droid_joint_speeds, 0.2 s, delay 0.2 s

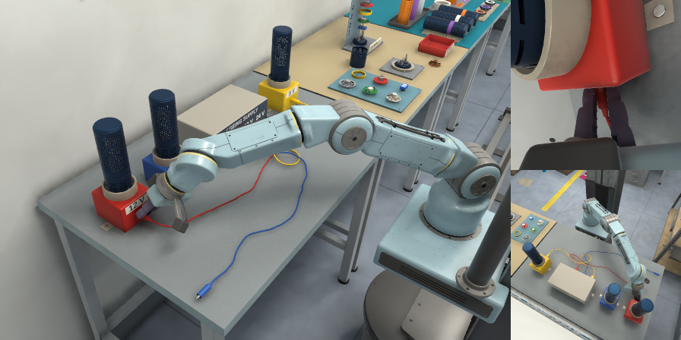R joints -48 59 4 45 -23 39 55, 607 613 43, 50 46 -73, 1 -85 -53, 11. Torso joints 319. Camera -23 1079 773, 45 -64 -63, -81 -59 3

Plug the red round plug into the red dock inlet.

[0.00, 0.00, 0.00, 0.00, 0.00, 0.00, -0.01, 0.66, 0.000]
